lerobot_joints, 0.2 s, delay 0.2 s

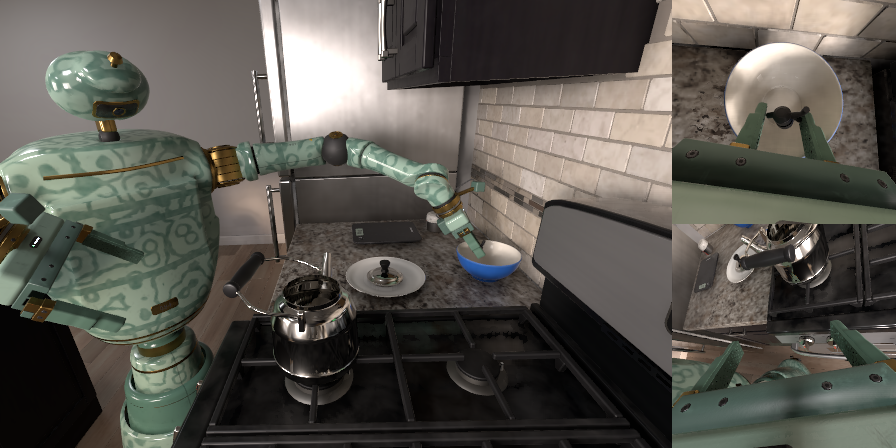R joints 72 49 -43 123 -108 87 -10, 433 -97 1136, 17 73 -66, 82 -47 -31, 110. L joints 111 61 -121 62 -115 56 29, 619 612 992, 47 33 -82, 57 -82 -1, 42. Torso joints 322. Camera 919 -151 1362, -68 64 -36, 70 72 -5
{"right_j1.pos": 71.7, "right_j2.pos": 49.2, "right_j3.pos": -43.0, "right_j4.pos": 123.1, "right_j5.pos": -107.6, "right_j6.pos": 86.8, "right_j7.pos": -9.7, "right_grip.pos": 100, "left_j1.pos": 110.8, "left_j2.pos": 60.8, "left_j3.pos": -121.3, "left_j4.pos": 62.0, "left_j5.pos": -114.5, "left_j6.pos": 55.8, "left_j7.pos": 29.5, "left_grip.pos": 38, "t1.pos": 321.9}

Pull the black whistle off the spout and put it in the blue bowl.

{"right_j1.pos": 71.7, "right_j2.pos": 49.2, "right_j3.pos": -43.0, "right_j4.pos": 123.1, "right_j5.pos": -107.5, "right_j6.pos": 86.8, "right_j7.pos": -9.7, "right_grip.pos": 100, "left_j1.pos": 104.3, "left_j2.pos": 57.2, "left_j3.pos": -119.2, "left_j4.pos": 54.4, "left_j5.pos": -110.2, "left_j6.pos": 51.1, "left_j7.pos": 27.8, "left_grip.pos": 29, "t1.pos": 321.9}
